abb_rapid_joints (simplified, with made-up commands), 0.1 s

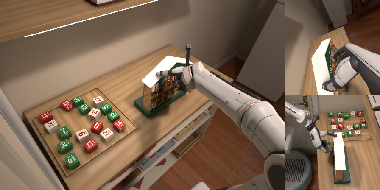R joints 22 -12 122 -32 32 114, 603 -228 251, 83 13 -55, -13 -90 -42, 77, tips 21 -2 176, 23 130 178, 9 61 105, -14 57 94, -30 55 84. Torso joints 448. Base. Camera 89 345 852, 55 -44 -71, -58 -81 6
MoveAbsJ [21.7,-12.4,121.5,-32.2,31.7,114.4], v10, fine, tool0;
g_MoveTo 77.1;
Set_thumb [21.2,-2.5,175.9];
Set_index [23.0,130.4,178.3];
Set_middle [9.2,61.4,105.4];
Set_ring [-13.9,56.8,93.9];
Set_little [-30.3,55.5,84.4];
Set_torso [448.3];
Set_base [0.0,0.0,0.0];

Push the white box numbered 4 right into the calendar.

MoveAbsJ [20.3,-14.2,120.0,-33.6,39.2,114.9], v80, fine, tool0;
g_MoveTo 44.4;
Set_thumb [4.4,26.2,174.9];
Set_index [25.8,122.9,179.3];
Set_middle [9.2,61.5,105.5];
Set_ring [-13.8,56.8,93.0];
Set_little [-30.8,56.3,83.7];
